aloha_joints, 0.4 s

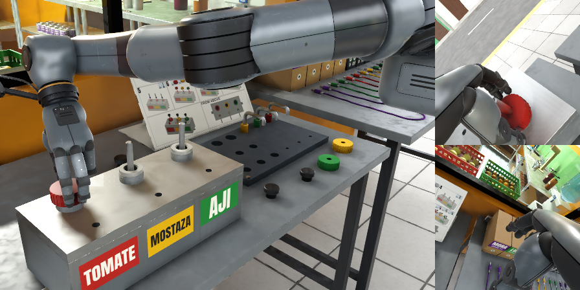R joints 12 79 31 132 74 -113 56, 432 -396 466, -1 0 -100, 90 -43 -1, 96, tips 17 -13 122, 29 106 123, 6 107 125, -18 107 121. L joints 53 72 -61 76 82 -115 171, 498 529 160, -1 1 -100, 93 -38 -1, 66, tips 17 -5 124, 27 -88 125, 6 -88 124, -13 -40 66. Torso joints 689. Base. Camera -67 907 543, 51 -74 -43, -82 -58 3
[0.918, 1.262, -1.062, 1.324, 1.426, -2.009, 2.982, 0.69, 0.017, -0.005, 0.124, 0.027, -0.088, 0.125, 0.006, -0.088, 0.124, -0.013, -0.040, 0.066, 0.209, 1.382, 0.541, 2.302, 1.296, -1.969, 0.986, 1.00, 0.017, -0.013, 0.122, 0.029, 0.106, 0.123, 0.006, 0.107, 0.125, -0.018, 0.107, 0.121, 0.689, 0.000, 0.000, 0.000]

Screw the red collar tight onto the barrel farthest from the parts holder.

[0.916, 1.260, -1.061, 1.326, 1.425, -2.008, 2.983, 0.68, 0.017, -0.007, 0.124, 0.027, -0.086, 0.125, 0.006, -0.086, 0.124, -0.013, -0.041, 0.066, 0.209, 1.382, 0.541, 2.302, 1.296, -1.969, 0.986, 1.00, 0.017, -0.013, 0.122, 0.029, 0.106, 0.124, 0.006, 0.107, 0.125, -0.018, 0.107, 0.121, 0.689, 0.000, 0.000, 0.000]
